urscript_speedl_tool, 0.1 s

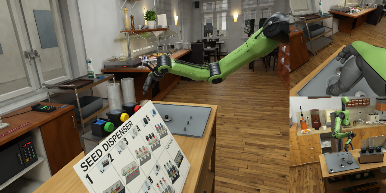R -23 315 1095, -49 87 7, 7 -4 100, 74, tips 16 3 125, 24 91 125, 6 91 125, -10 40 65. Base. Camera 519, -2 30 95, 100 8 0

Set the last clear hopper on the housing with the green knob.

speedl(in_tool([-0.081, -0.007, 0.141, 0.07, 0.02, -0.01]), a=5)
rq_move(57)
set_thumb([-0.009, -0.010, 0.000])
set_index([-0.005, 0.014, 0.000])
set_middle([0.000, 0.015, 0.000])
set_ring([0.000, 0.000, 0.000])
set_base([0.000, 0.000, 0.00])
